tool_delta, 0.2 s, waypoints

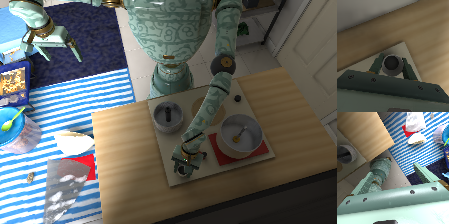R -395 566 516, 0 100 0, -100 0 8, 110. L 32 881 168, -18 90 -40, -93 -1 38, 48. Base. Camera 940, -3 89 45, 100 3 0

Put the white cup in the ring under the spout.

R500499500500500500500 L512499450498500504494 B500500500
